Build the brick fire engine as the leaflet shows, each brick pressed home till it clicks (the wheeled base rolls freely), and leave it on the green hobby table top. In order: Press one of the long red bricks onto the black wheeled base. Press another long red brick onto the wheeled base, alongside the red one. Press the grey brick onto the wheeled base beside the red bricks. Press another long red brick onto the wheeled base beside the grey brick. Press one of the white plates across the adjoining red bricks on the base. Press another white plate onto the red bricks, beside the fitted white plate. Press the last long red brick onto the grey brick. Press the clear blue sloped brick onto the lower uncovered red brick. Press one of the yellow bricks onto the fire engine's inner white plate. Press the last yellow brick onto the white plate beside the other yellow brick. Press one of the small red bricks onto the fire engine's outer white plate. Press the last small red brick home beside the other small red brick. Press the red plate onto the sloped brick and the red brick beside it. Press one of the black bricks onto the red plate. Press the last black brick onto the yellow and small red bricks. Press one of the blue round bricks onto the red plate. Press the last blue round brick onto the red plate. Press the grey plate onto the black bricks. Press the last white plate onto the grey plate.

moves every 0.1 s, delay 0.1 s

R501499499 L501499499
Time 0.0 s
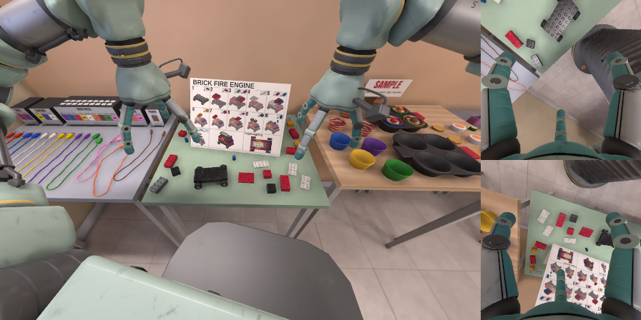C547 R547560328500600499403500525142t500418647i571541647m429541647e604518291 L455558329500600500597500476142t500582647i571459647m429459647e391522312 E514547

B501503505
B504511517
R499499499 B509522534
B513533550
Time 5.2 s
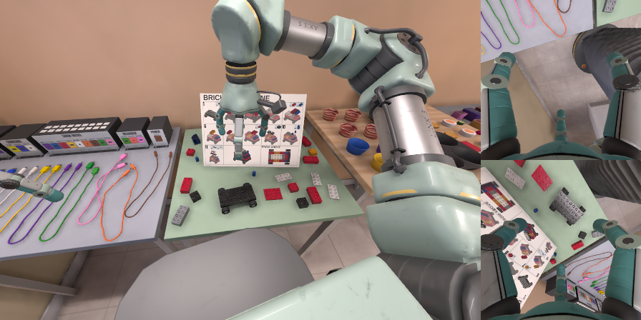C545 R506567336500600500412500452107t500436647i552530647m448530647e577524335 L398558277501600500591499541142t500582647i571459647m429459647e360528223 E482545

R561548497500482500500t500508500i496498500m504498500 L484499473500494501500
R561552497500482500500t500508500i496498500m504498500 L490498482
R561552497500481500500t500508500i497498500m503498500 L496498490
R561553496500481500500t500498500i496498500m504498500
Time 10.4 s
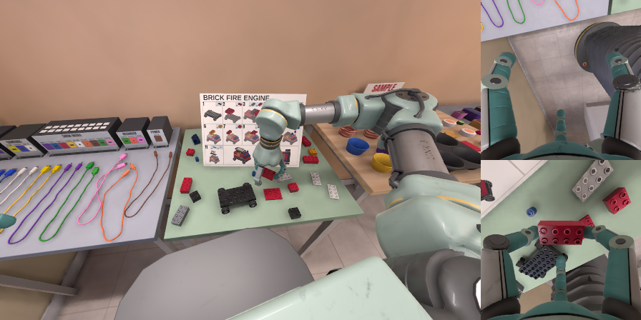C545 R516612343501600499560499420066t500457645i537523645m468518644e582543337 L392558268500600500589500546142t500582647i571459647m429459647e359530214 E482545

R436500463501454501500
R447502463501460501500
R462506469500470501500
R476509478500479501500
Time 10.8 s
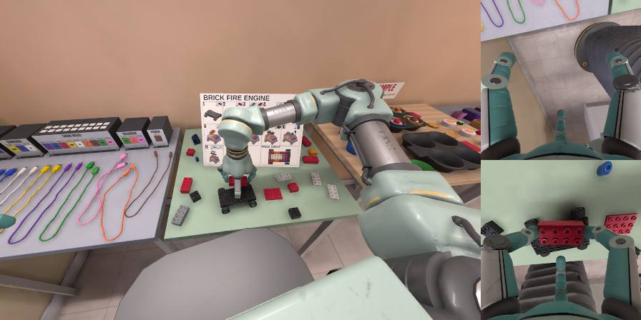C545 R495613331500600500592500461066t500457645i537523645m468518644e561542342 L392558268500600500589500546142t500582647i571459647m429459647e359530214 E482545

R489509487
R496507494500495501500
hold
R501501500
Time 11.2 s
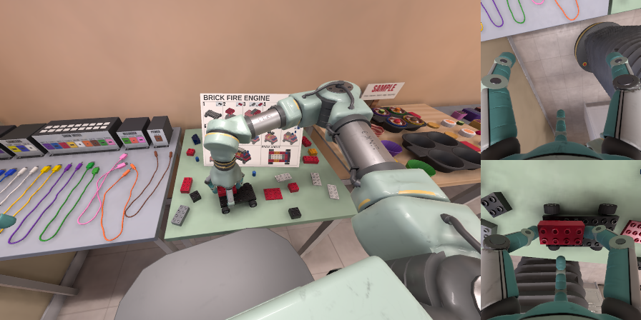C545 R490616327500600500597500474066t500457645i537523645m468518644e557544342 L392558268500600500589500546142t500582647i571459647m429459647e359530214 E482545

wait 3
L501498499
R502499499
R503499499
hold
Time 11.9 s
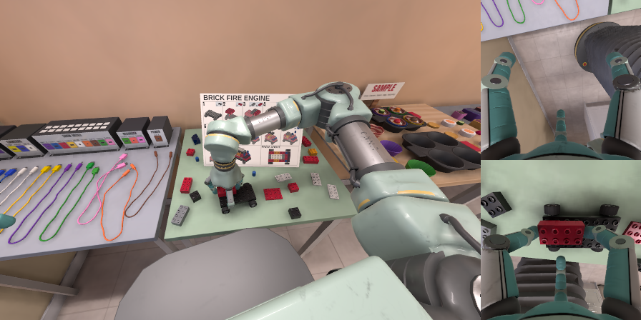C545 R490616327500600500597500474066t500457645i537523645m468518644e557544342 L392558268500600500589500546142t500582647i571459647m429459647e359530214 E482545

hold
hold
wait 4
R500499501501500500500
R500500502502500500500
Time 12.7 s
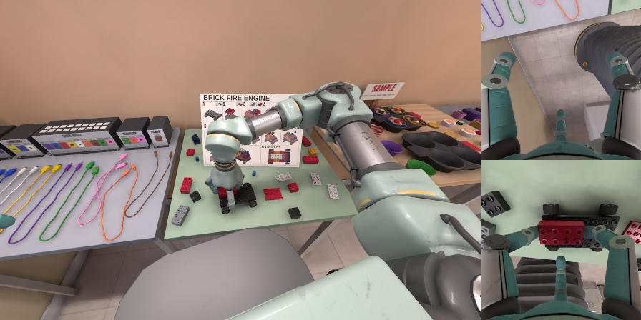C545 R490616327500600500597500474066t500457645i537523645m468518644e558544342 L392558268500600500589500546142t500582647i571459647m429459647e359530214 E482545

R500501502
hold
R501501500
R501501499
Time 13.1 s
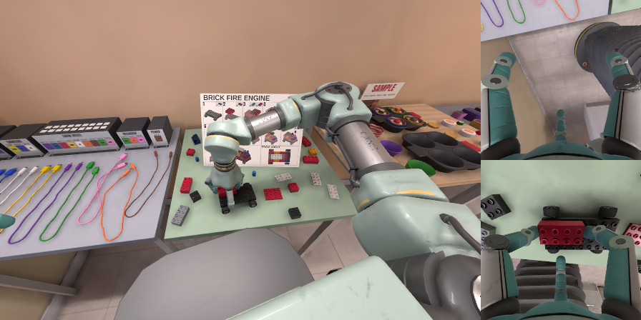C545 R490617328500600502597501474066t500457645i537523645m468518644e557544342 L392558268500600500589500546142t500582647i571459647m429459647e359530214 E482545

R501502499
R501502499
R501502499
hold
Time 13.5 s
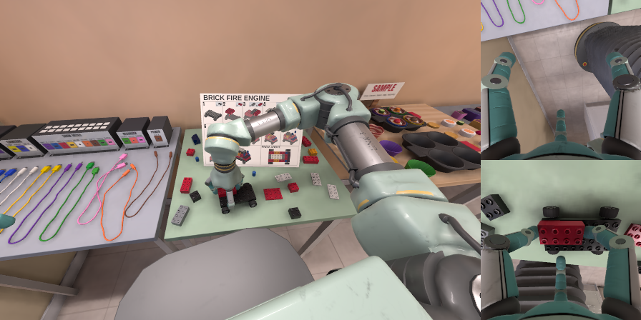C545 R490618328500600502597501474066t500457645i537523645m468518644e557545343 L392558268500600500589500546142t500582647i571459647m429459647e359530214 E482545

hold
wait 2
Rt500502500i498497500
Rt500500501i500500501
Rt500498502i501501502m499501502
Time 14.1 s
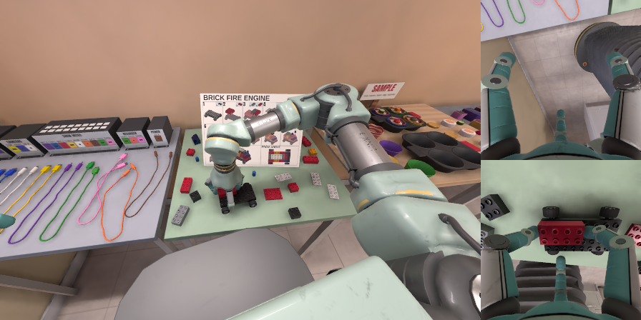C545 R490618328500600502597501474067t500456645i538523645m468518644e557545343 L392558268500600500589500546142t500582647i571459647m429459647e359530214 E482545

Rt500497501i502501501m497502503
Rt500496501i503501501m496502503
Ri504502500m497502501
Rt500498500i504502500
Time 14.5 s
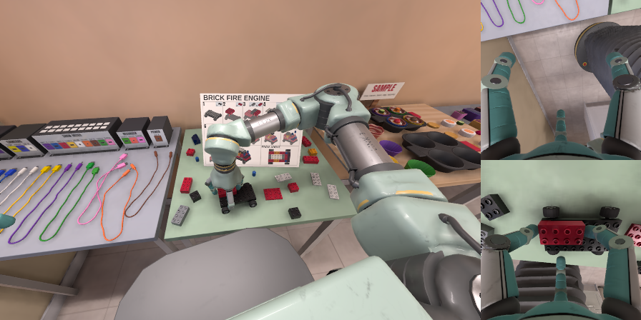C545 R490618328500600502597501474074t500452647i539525646m464521647e557545343 L392558268500600500589500546142t500582647i571459647m429459647e359530214 E482545

Ri504502500
R502496500i503501500
R502490500
R501483500i501499500m499500500
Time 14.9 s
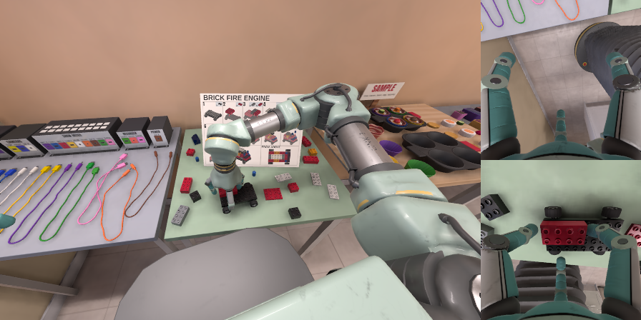C545 R490617328500600502597501474078t500452647i543526646m464521647e557544342 L392558268500600500589500546142t500582647i571459647m429459647e359530214 E482545

R501479499i499499500m497501500
R501481499t500509495i493495497m506496490
Rt500512491i490493493m510495486
R501495500t500511490i490494491m510495488
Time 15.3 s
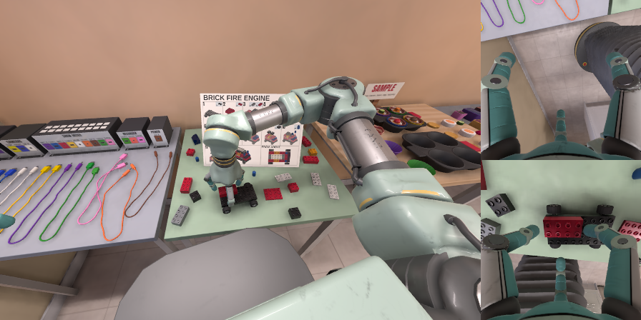C545 R490611328500600502597501474063t500460642i537521643m469518638e558541342 L392558268500600500589500546142t500582647i571459647m429459647e359530214 E482545

R500500501t500513491i488493489m509495494
R500501502i489494492m509494498
R500501502i490494496m511493500
R501501502i492495499m510494500
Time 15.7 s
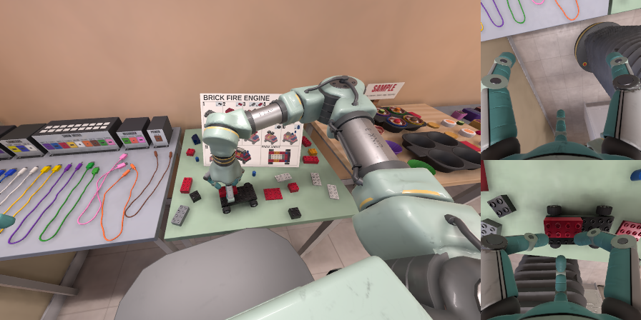C545 R490612328500600502597501474035t500473633i523514633m480511633e558541342 L392558268500600500589500546142t500582647i571459647m429459647e359530214 E482545

R501501502t500503499i489494500m509495500
R501501502t500505500i489494500m505497500
R500501502t500510500i495497500m503498500
R500501502t500512500i496497500
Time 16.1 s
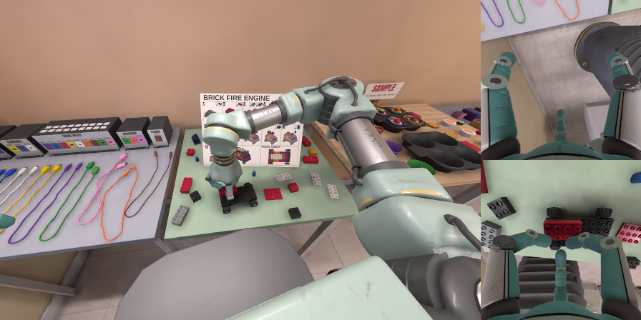C545 R490612329500600502597501474017t500478633i513507633m488507633e558541342 L392558268500600500589500546142t500582647i571459647m429459647e359530214 E482545

R500501502499500500500t500500499i497498498m503498498
R501501502t500502497i491495495m508496495
R501501502t500502500i499500500m501500500
R501501502t500506498i496498497m504498497
